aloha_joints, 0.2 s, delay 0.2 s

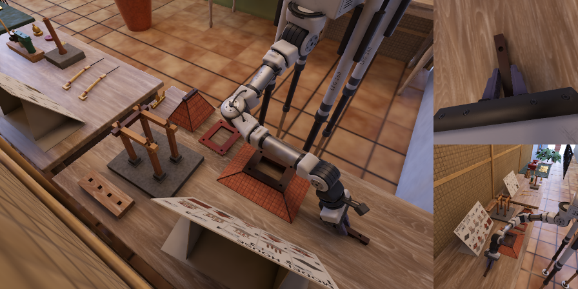R joints 5 64 -86 98 -108 62 -12, 571 494 16, -11 58 -81, 98 19 0, 20. Torso joints 640. Base. Camera 1051 418 776, -43 -45 -78, -73 69 0
[0.088, 1.122, -1.499, 1.714, -1.888, 1.080, -0.210, 0.18, 0.640, 0.000, 0.000, 0.000]

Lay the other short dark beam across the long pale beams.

[0.088, 1.131, -1.491, 1.721, -1.881, 1.089, -0.203, 0.00, 0.640, 0.000, 0.000, 0.000]
